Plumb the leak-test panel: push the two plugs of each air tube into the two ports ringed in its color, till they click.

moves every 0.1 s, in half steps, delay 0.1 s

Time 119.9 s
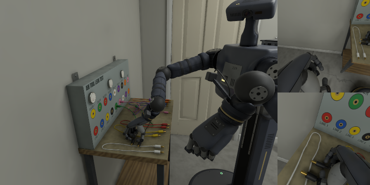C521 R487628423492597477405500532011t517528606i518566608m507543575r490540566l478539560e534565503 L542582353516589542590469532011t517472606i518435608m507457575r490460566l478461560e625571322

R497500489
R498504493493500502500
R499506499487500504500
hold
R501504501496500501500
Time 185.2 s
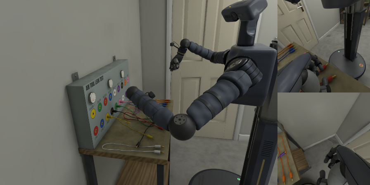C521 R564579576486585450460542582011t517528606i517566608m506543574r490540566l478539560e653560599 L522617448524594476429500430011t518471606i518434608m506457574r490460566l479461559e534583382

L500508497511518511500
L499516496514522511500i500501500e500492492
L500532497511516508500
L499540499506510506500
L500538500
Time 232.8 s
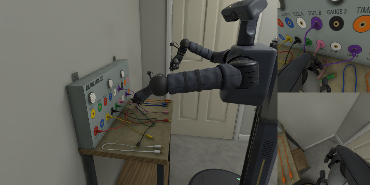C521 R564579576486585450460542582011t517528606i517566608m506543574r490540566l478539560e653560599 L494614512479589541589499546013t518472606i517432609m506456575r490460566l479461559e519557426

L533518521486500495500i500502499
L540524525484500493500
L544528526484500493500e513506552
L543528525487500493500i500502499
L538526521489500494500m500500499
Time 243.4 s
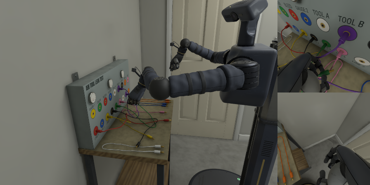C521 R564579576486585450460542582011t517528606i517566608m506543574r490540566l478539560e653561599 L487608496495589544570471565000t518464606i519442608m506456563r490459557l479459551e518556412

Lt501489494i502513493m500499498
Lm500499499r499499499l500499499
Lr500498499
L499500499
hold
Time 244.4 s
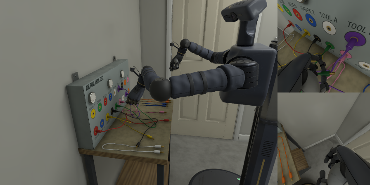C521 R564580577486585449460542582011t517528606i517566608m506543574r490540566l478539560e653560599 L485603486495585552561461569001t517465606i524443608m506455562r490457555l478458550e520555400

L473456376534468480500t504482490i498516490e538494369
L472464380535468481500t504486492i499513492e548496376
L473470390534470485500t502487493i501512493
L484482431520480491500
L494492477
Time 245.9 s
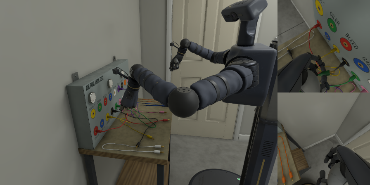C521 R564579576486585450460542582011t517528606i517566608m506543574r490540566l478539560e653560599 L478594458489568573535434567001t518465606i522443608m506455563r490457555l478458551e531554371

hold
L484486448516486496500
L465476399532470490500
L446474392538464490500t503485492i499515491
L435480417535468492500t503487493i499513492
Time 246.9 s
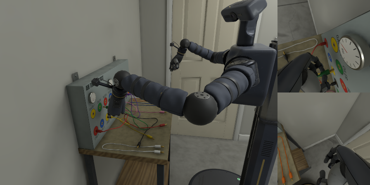C521 R564579576486585450460542582011t517528606i517566608m506543574r490540566l478539560e653560599 L460587438470544585512413549001t520465606i518443608m506455563r490457555l478458551e540554359

hold
hold
hold
L493502504500500494500t501487493i503513492m500500501
L487506507498500490500t500486493
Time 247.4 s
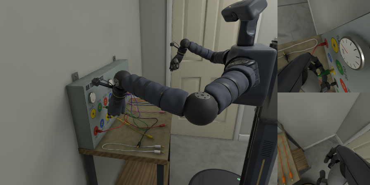C521 R564579576486585450460542582011t517528606i517566608m506543574r490540566l478539560e653560599 L460587438471544585510413549001t520465606i518443608m506455562r490457555l478458551e539554360

L487504507498502493500e485496519
L489502506e489492511
L492500503e493496507
L494498503
L496498501
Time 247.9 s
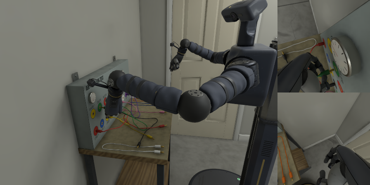C521 R564579576486585450460542582011t517528606i517566608m506543574r490540566l478539560e653560599 L457588439473546585508413549001t519465606i518443608m506455563r490457555l478458551e536553363

hold
hold
hold
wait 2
L500498497t500487493i503514491
hold
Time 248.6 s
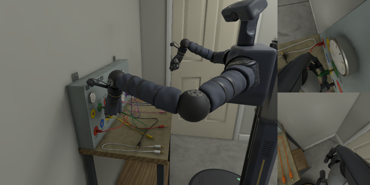C521 R564579576486585450460542582011t517528606i517566608m506543574r490540566l478539560e653560599 L457588439473546585508413549001t519465606i518443608m506455563r490457555l478458551e536553363

hold
hold
L499500499499498499500
L497498500499496496500
L497498500
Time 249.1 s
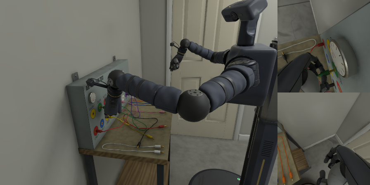C521 R564579576486585450460542582011t517528606i517566608m506543574r490540566l478539560e653560599 L456588439472547584506414550001t518465606i519443608m506455563r490457555l478458551e536553364

L494500500
L493500502
L492500503
L493500502
L493498502t501486493i503516490
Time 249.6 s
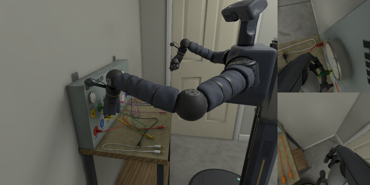C521 R565579576486585450460542582011t517528606i517566608m506543574r490540566l478539560e653560599 L455588439472547584506414550001t517465605i519442608m506455563r490457555l478458551e535553365

Lt502483491i504518487
Lt502481489i504520485
Lt503478487i505522483
Lt504476485i506524481
Lt504474482i506526478
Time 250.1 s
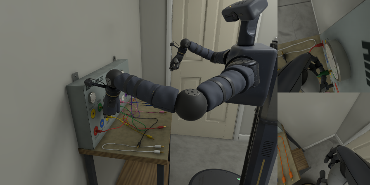C521 R565579576486585450460542582011t517528606i517566608m506543574r490540566l478539560e653560599 L455588439472547584505414550000t517464605i518443608m506455563r490457555l478458551e535553365

L494496497
L493496496500498503500
L491494494501496504500
L491492494500494503500
L490492496499484501500
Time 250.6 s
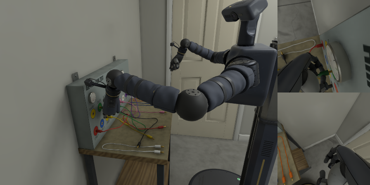C521 R565579576486585450460542582011t517528606i517566608m506543574r490540566l478539560e653560599 L454588438470547583505414550000t515463606i519442608m506455563r490457555l478458551e535553365

L489490500499474501500
L486488503499470501500
L482490504497474500500
L480490506t508474480i506527479
L479490505500496500500
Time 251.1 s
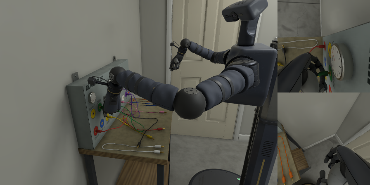C521 R565579576486585450460542582011t517528606i517566608m506543574r490540566l478539560e653560599 L452587438454549574494415552000t513462605i518442608m506455563r490457555l478458551e534553367

L476488505500500500500
L475490506501502501500
L473492505
L475494503
L475494506t510476483
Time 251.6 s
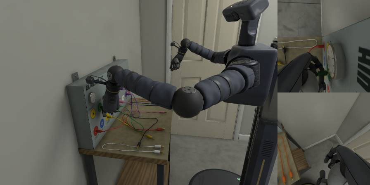C521 R565579576486585450460542582011t517528606i517566608m506543574r490540566l478539560e653560599 L451586439455549575493415552000t511461604i518440608m506455563r490457555l478458551e532553369

L475492506
hold
hold
hold
hold
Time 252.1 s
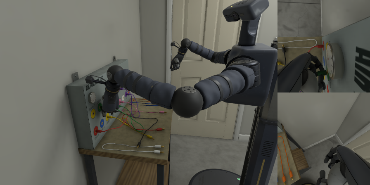C521 R565579576486585450460542582011t517528606i517566608m506543574r490540566l478539560e653560599 L451586439455550574493415552000t510460604i518439608m506455563r490457555l478458551e532553369

L477496503
L479496502
L476494502
L473494505
L473496505
L472498503
hold
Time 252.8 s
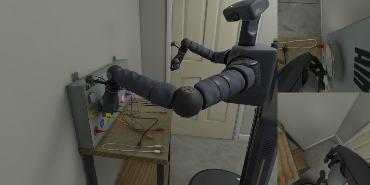C521 R566579576486585450460542582011t517528606i517566608m506543574r490540566l478539560e653560599 L450586439455549574493415552000t510460603i518439608m506455563r490457555l478458551e532553369

L473496505
hold
hold
hold
hold
Le493518513
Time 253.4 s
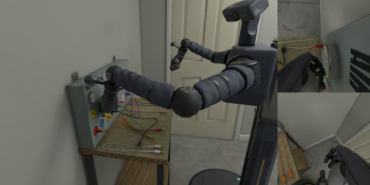C521 R565579576486585450460542582011t517528606i517566608m506543574r490540566l478539560e653560599 L449586439455549575493415552000t510460604i518439608m506455563r490457555l478458551e532553370

Le493538518
Le493542521
Le492536523
Le492538526
Le493542530
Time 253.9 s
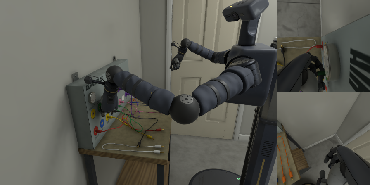C521 R565579576486585450460542582011t517528606i517566608m506543574r490540566l478539560e653561599 L449586439455549575493415552000t510460604i518439608m506455563r490457555l478458551e531564373

Le493540533
Le493540535
Le492540540
Le493538541
Le494538547
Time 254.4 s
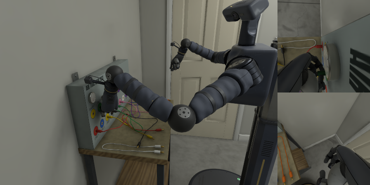C521 R565579576486585450460542582011t517528606i517566608m506543574r490540566l478539560e653560599 L449586439455549575493415552000t510460604i518439608m506455563r490457555l478458551e531575381

Le494536552
Le494530552
hold
Le493502518
hold
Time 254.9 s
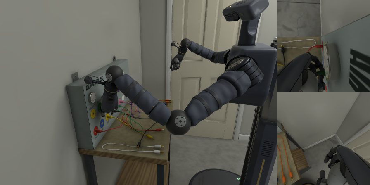C521 R565579576486585450460542582011t517528606i517566608m506543574r490540566l478539560e653560599 L449586439455549575493415552000t510460604i518439608m506455563r490457555l478458551e531583389

hold
hold
L494504500500500500500
hold
hold
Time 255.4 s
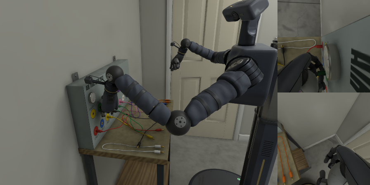C521 R565579576486585450460542582011t517528606i517566608m506543574r490540566l478539560e653560599 L450586439455549575493415552000t511460604i519440608m506455563r490457555l478458551e531583389

hold
L497502500500500500500
hold
hold
hold
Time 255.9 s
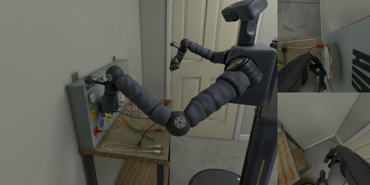C521 R565579576486585450460542582011t517528606i517566608m506543574r490540566l478539560e653560599 L450586439456549575493415552000t511461604i519440608m506455563r490457555l478458551e531583389

L500500500
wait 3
L499500499500500500500i506528480
Lt508482488i504523485m500501502r500501502l501501501
Lt506496497i501509495m500501506r500501504l501502504
Lt505508501i499496499m500503509r500504507l500502505
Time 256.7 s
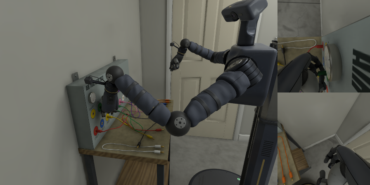C521 R565579576486585450460542582011t517528606i517566608m506543574r490540566l478539560e653560599 L450586439456549575493415552000t512462605i519441608m506455564r490457556l479458551e531583389

Lt506510502i499493500m500501509r500502506l501502507
Lt506510502i499492500r500501505l500501505
Lt502506501m500498505r500500504l501501503
Lt500501500i500499500r500500505l500500502
L499502504i500501500m499499504r500500505l500500501
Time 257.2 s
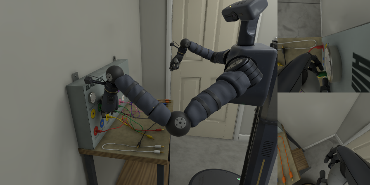C521 R565579576486585450460542582011t517528606i517566608m506543574r490540566l478539560e653560599 L450586438456549575493415552013t518473606i517433608m507457573r490460565l479461559e531583388

L492500506
L484498504500500503500
L491494494497508503500
L503492483494520500500
L521492464489536500500m500500499r500500499
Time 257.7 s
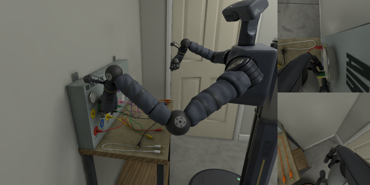C521 R565579576486585450460542582011t517528606i517566608m506543574r490540566l478539560e653560599 L449585437459550576497416554011t516471606i517434608m506456576r490460569l479461560e531581388

L539490451483552503500r500500498e513476443
L547492451482562507500e518468433
L545500460482564507500m500500499r500500498e518472445
L541508470483564509500
L538514475485566510500
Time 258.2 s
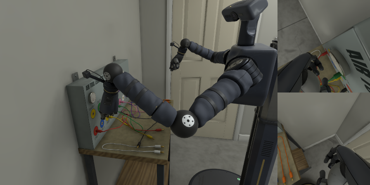C521 R565579576486585450460542582011t517528606i517566608m506543574r490540566l478539560e653560599 L461584426497561579531425559012t518472606i517434608m506456575r490460567l479461560e535575373

L538516478486566514500
L538514478487564516500
L538514478489564517500
L535516481492564517500
L537518483496564518500
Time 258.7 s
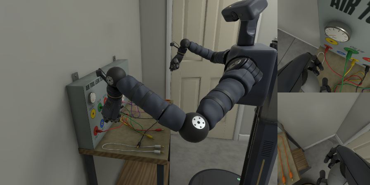C521 R565579576486585450460542582011t517528606i517566608m506543574r490540566l478539560e653560599 L473589420532572561571439535012t518472606i517434608m506456574r490460566l479461560e541574365

L537518483497566520500
L537516483500566520500
L537516483503564520500
L537516480504564518500
L537516480507564518500
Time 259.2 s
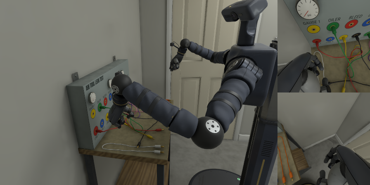C521 R564579576486585450460542582011t517528606i517566608m506543574r490540566l478539560e653560599 L483594414548580536588455485012t518472606i517434608m506456574r490460566l479461560e549574357

L537516483510564518500
L537516483512564517500
L537518483511566514500
L537518483514566511500
L535520484516564510500
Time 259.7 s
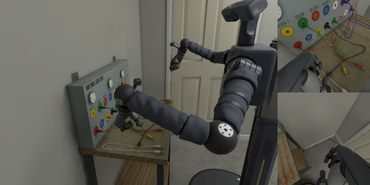C521 R564579576486585450460542582011t517528606i517566608m506543574r490540566l478539560e653560599 L494599408550586514568472432012t518472606i517434608m506456574r490460566l479461560e554575353

L534522483517564508500
L532526484520566505500
L532532487520566503500e493502507
L528540488518564501500e486484503
L524544487517560500500e483484506
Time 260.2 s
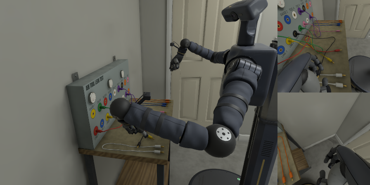C521 R564579576486585450460542582011t517528606i517566608m506543574r490540566l478539560e653560599 L503606403549587499516490402012t518472606i517434608m506456574r490460566l479461560e552577355

L517544491516548498500e482496513
L508540497510534498500e482502516
L503526500506520500500e489502511
hold
hold
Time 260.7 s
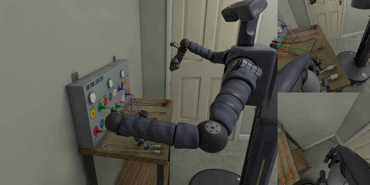C521 R564579576486585450460542582011t517528606i517566608m506543574r490540566l478539560e653560599 L505616402548587491482500402012t518472606i517434608m506456574r490460566l479461560e549576358

hold
L504502499500500506500
L508504497503500514500
L514506497505498521500
L516512498505498527500
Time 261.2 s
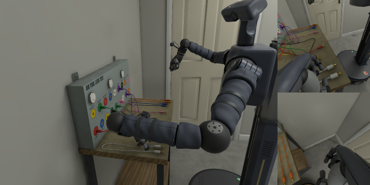C521 R564579576486585450460542582011t517528606i517566608m506543574r490540566l478539560e653560599 L506617401541591493482500402012t518472606i517434608m506456574r490460566l479461560e553574353

L511526500505500521500
L506536500503500511500
L503536500
L500530500
L500522500
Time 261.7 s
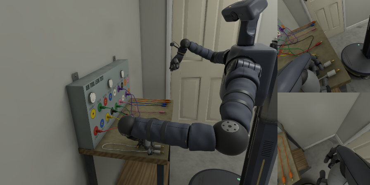C521 R564579576486585450460542582011t517528606i517566608m506543574r490540566l478539560e653560599 L508625401530595495483500401012t518472606i517434608m506456574r490460566l479461560e558573349

L503514500
L508506500
L516502498
L518502496
L518502496
